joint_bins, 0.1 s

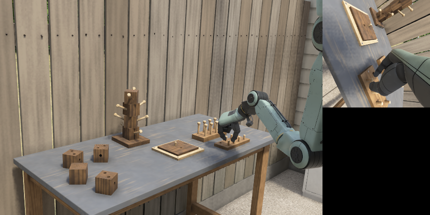R joints 16 0 116 12 -75 -53, 576 -104 53, 21 -36 -91, 86 50 1, 8, tips 20 37 149, 21 76 150, 8 52 89, -13 49 80. Torso joints 691. Camera -493 1048 569, 79 -56 -24, -57 -82 4

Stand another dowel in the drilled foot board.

128 128 127 128 129 128 18 128 128 128 128 128 128 128 128 128 128 128 128 128
